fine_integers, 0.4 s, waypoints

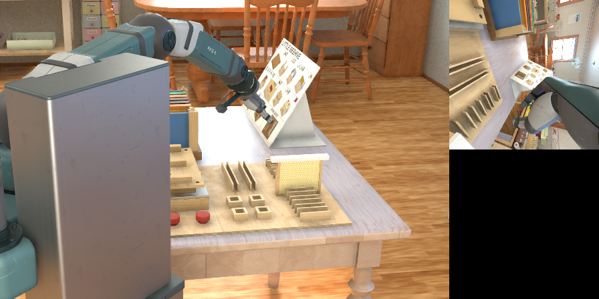R 129 -829 207, -45 -48 -76, 73 -68 0, 12, tips 15 28 124, 15 65 125, 7 44 74. Base. Camera -808 656 804, 55 -75 -37, -80 -59 2
12944,-82863,20670,24805,10804,-9253,1162,1478,2798,12395,1495,6537,12490,665,4383,7413,0,0,0

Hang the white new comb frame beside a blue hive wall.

13001,-82861,20661,24804,10807,-9255,1144,1491,2791,12393,1464,6566,12488,658,4385,7364,-8884,-18,45
